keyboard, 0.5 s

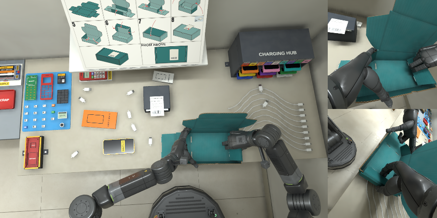R 323 1120 85, 23 97 2, -97 23 -4, 36, tips 16 26 126, 23 77 124, 8 77 125, -9 31 89, -21 41 51. L 139 1109 70, 77 64 -4, 12 -21 -97, 96, tips 8 29 114, 26 -142 98, 4 -150 106, -9 -33 68, -20 -34 62. Base. Camera 1984, 0 98 22, 100 0 0

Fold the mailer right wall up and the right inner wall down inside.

R> x15 L> d1 f3 w5 i2 index 1 3 4
